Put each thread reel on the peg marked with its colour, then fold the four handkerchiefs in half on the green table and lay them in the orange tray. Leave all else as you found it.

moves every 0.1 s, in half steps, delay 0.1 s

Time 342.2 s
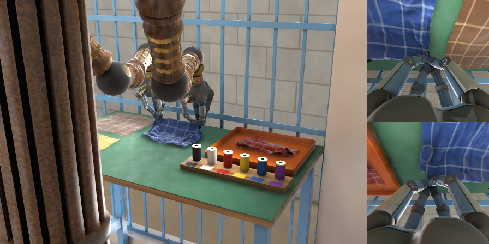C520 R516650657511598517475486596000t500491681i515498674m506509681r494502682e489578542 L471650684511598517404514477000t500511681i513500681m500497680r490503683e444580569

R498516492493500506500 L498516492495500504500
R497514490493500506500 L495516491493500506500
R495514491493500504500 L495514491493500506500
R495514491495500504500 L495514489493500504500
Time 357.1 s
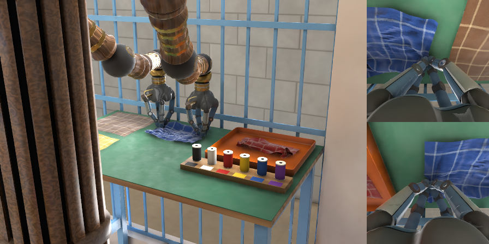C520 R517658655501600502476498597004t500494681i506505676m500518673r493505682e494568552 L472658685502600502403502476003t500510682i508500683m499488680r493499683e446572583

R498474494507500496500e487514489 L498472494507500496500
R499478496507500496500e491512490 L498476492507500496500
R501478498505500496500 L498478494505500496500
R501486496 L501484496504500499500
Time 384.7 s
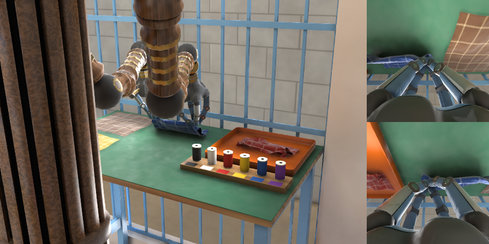C520 R510642645512597521475483595000t500495680i512501677m501509680r488502679e485589527 L466642671513597521404517478001t500507682i508497682m501487677r492497679e437589554

R498460494512500492500 L497460497512500492500
R497462490511500493500 L496462493512500492500
R494464485511500493500 L492466488511500493500
R488468480511500493500 L491468482511500493500e484512478
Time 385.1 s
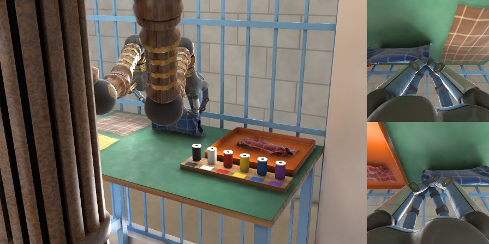C520 R510633644518594529474476593000t500495680i512501677m501509680r488502679e484592521 L465634671518594530405525480000t500507682i508497682m501487677r492497679e433593549

R485472477511500495500 L487470476509500494500e476514473
R487472475509500495500 L486472473509500494500e467518476
R486472473509500494500 L484474473509500495500
R484474473509500494500 L484474473509500495500
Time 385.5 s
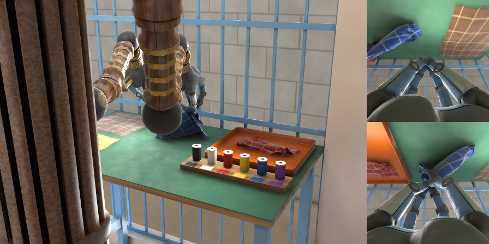C520 R507627639522591537472470591000t500495680i512501677m501509680r488502679e483596513 L462627666522590537407530482000t500507682i508497682m501487677r492497679e424597542

R484474473509500494500 L484474471509500494500t500487489i481502486m499512493r517502489
R484474473509500495500 L482474474509500494500t500491492i487502490m499507496r512502493
R487478475507500496500 L485478477507500496500t500494493i490501492m498503498r508501495
R490480480505500496500 L488482480505502496500t500495495i493500495m498500499r505500497
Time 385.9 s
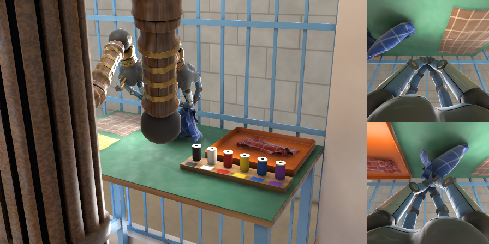C520 R504621634525587543471465589000t500495680i512501677m501509680r488502679e483599506 L459621661526586543408535484004t500510681i509498681m501487677r492499679e410602539

R492486486505500496500 L491486484503502497500
R495490491 L494490487501500498500i494500496
R498494494 L498494492m499502499r505500497
R499498496 Li494500496
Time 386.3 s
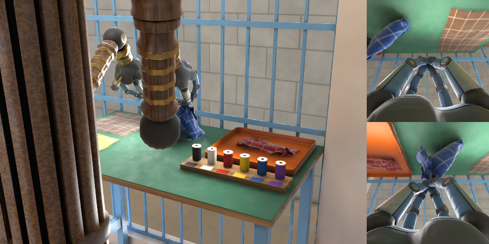C520 R502618631527585545470463588000t500495680i512501677m501509680r488502679e483600503 L457618658527585545409537485007t500511680i509498680m500484677r491498679e402603539

Lr505500497
Lr505499497
Lt500495497i494500497
L499498496502500499500
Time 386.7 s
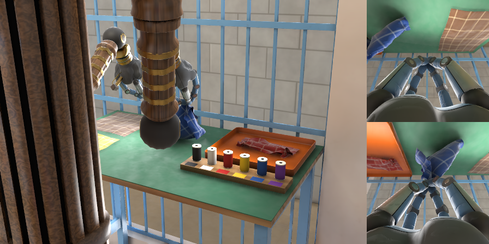C520 R502618631527585545470463588000t500495680i512501677m501509680r488502679e483600503 L457619658527585545409538485007t500510680i510498680m500484677r491498679e402603539

Li494500497
R501500496
hold
R501500498 Lr504499498
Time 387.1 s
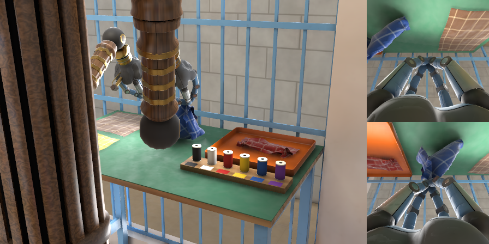C520 R502618631527585545470463588000t500495680i512501677m501509680r488502679e483600503 L457619658528585546409538485007t500511680i510498680m500484677r491498679e401604539

hold
hold
Li494499497r504499497
hold
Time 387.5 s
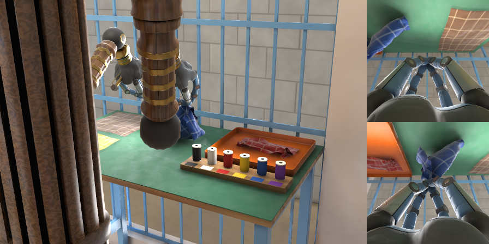C520 R502619631527585545470463588000t500495680i512501677m501509680r488502679e483600503 L457619658528585546409538485007t500510680i510498680m500484677r491497679e401604539

Lt500496497
Lr504499498
hold
hold
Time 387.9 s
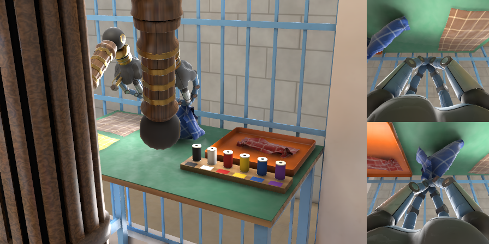C520 R502619631527585545470463588000t500495680i512501677m501509680r488502679e483600503 L457619658528585546409538485007t500511679i509497680m500484678r490497678e401604539

Lt500501500i501500500m500496501r497499501
Lt500499499i500500499m500500501r500499500
Lt500498499
Lm499502500r501500500
L501500498498500501500t500507500i508500500m499501500r492500500
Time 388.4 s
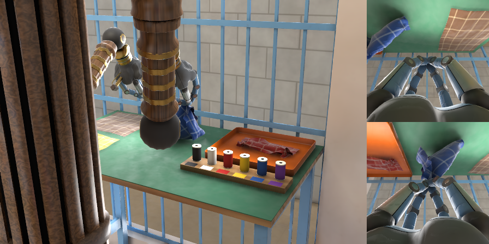C520 R502619631527585545470463588000t500495680i512501677m501509680r488502679e483600503 L457619658528585546409538485009t500511679i510497679m500482679r489496679e401604539

L503508497494500500500t500514501i513500500m499495500r486500500
L507518496491502496500t500517500i517501500m499490500r482500500
L513528494484502496500t500514499i516501500m500487499r484501500e554488500
L515534494480502495500t500508499i510502500m500491500e571482503
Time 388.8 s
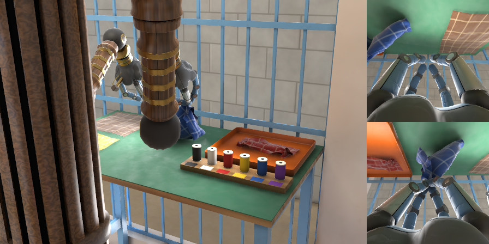C520 R502619631527585545470463588000t500495680i512501677m501509680r488502679e483600503 L458622658529587540409538484030t500526679i524497679m498476679r475497679e409602539

L517536493478502496500t500503500m501495500r495501500e565482511
L515536494478502496500r499501500e557482518
L515536494480502495500i500501500m501500500e551482521
L515538494480504495500t500499500r501501500e546482525
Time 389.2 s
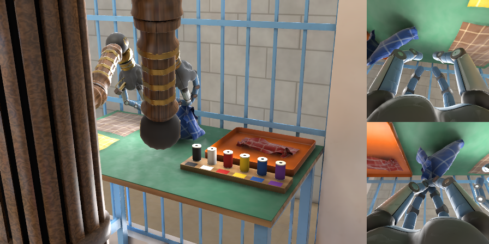C520 R502619631527585545470463588000t500495680i512501677m501509680r488502679e483600503 L462631657534591525410539479042t500531679i531499679m499469679r468498678e421598542

L513538494478502496500
L515536494478502496500r501501500
L517534493481504497500
L518534491481504499500i499500500r501501500
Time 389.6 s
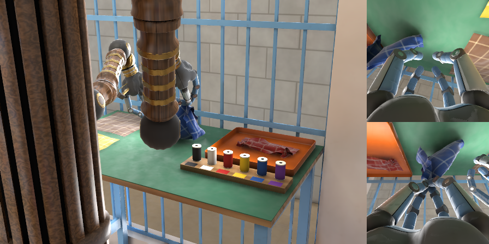C520 R502619631527585545470463588000t500495680i512501677m501509680r488502679e483600503 L466640655537592508411538475041t500530679i531500679m500470678r469499678e429595548

L520532488482504501500
L522530488484504502500
L524530489486506502500
L524530487486506504500e526478528
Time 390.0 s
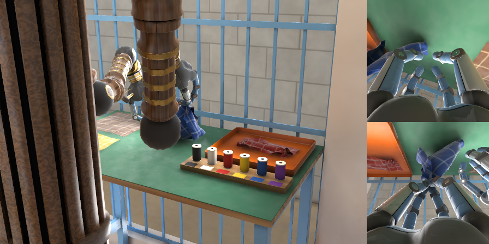C520 R502619631527585545470463588000t500495680i512501677m501509680r488502679e483600503 L471647653537593494410534473041t500530679i530500679m500470678r470500678e434591554

L520528488488504503500e523482523
L516526489492502502500
L512522491
L509518494
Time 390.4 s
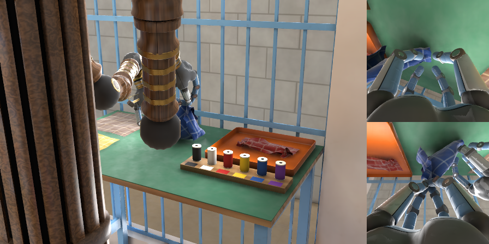C520 R502619631527585545470463588000t500495680i512501677m501509680r488502679e483600503 L475654651535593486409530473041t500530679i530500679m500470678r470500678e436589557

L507518494500500500500
L507516494
L507514494
L505510495
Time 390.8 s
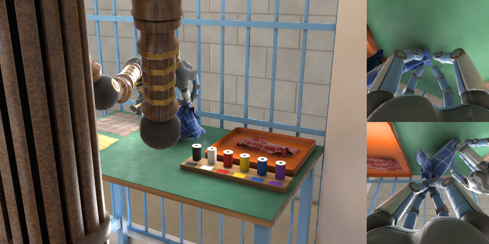C520 R502619631527585545470463588000t500495680i512501677m501509680r488502679e483600503 L477658650535592485409530473041t500530679i530500679m500470678r470500678e436589557

hold
hold
hold
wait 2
L505500495
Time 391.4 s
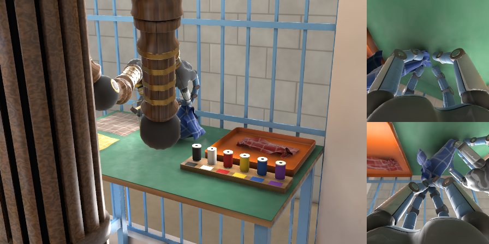C520 R502619631527585545470463588000t500495680i512501677m501509680r488502679e483600503 L477659649535593485409530473040t500529678i530500679m500470678r470500678e436589556

L506500492
L508500490t500501501
L508500490
L506500492
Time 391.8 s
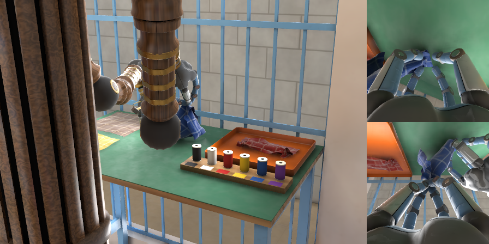C520 R502619631527585545470463588000t500495680i512501677m501509680r488502679e483600503 L478659648535593486409530473039t500529678i530500679m500470678r470500678e436590555

hold
hold
Lt500496500i495500500m500504500r504500500
hold
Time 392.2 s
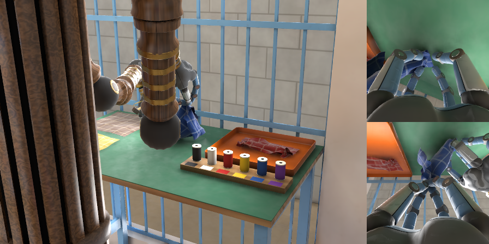C520 R502619631527585545470463588000t500495680i512501677m501509680r488502679e483600503 L479659648535593486409530473038t500528678i529500679m500470679r471500679e436590555

Lt500496500i495500500m500504500r504500500
Lt500496500i495500500m500504500r504500500
Lt500496500i495500500m500504500r504500500
Lt500496500i495500500m500505500r504500500
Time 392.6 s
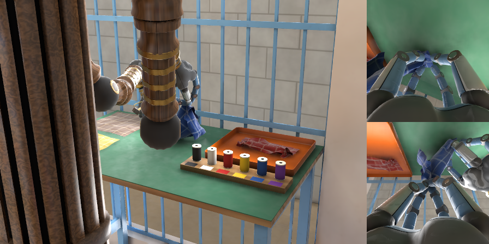C520 R502619631527585545470463588000t500495680i512501677m501509680r489502679e483600503 L479660648535593485409530473027t500522678i523500679m500475679r476500679e436590555

Ri469499477 Lt500496500i495500500m500505500r505500500
Lt500496500i495500500m500505500r505500500
Lt500496501i494500500m500505500r505500500
Rt500524480 Lt500496501i494500500m500506500r505500500
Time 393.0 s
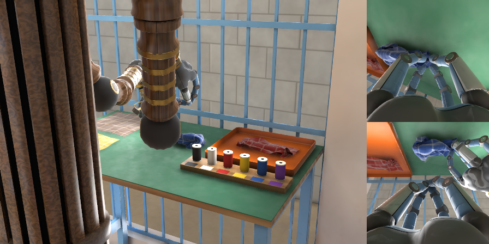C520 R502619631527585545470463588000t500495680i512501677m501509680r489502679e483600503 L479659648535593485409530473017t500517679i517500680m500481679r481500679e436590555

Lt500495500i494500499m500506500r505500500
Rt500524481m499463470r536498472 Lt500494500i493500500m500506500r505500500
Rt500519486i476500483m500470477r529499479 Lt500494499i494500499m501506499r506500499
Rt500513491i485501490m500479485r520499487 Lt500494500i493500499m501507499r506500500
